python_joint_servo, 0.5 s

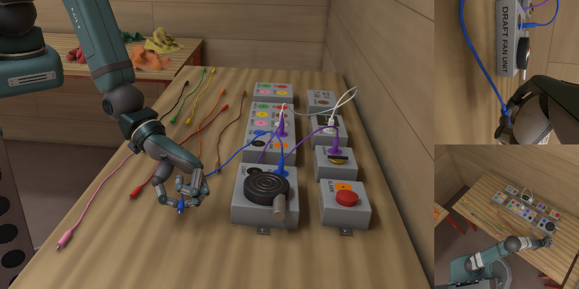R joints 80 50 103 -31 -60, 154 -652 51, -42 -60 -68, 81 -59 1, 1, tips 18 36 106, 19 59 107, 6 45 63. Torso joints 681. Base. Camera -131 -1153 481, 52 72 -46, 81 -59 0
arm.servo_j([1.394, 0.876, 1.804, -0.548, -1.055])
arm.gripper.move(0.001)
arm.move_thumb(0.018, 0.036, 0.106)
arm.move_index(0.019, 0.059, 0.107)
arm.move_middle(0.006, 0.045, 0.063)
torso.move(0.681)
base.move(0.000, 0.000, 0.000)

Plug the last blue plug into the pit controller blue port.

arm.servo_j([1.248, 0.701, 1.919, -0.490, -0.744])
arm.gripper.move(0.000)
arm.move_thumb(0.018, 0.039, 0.105)
arm.move_index(0.019, 0.056, 0.106)
arm.move_middle(0.006, 0.044, 0.063)
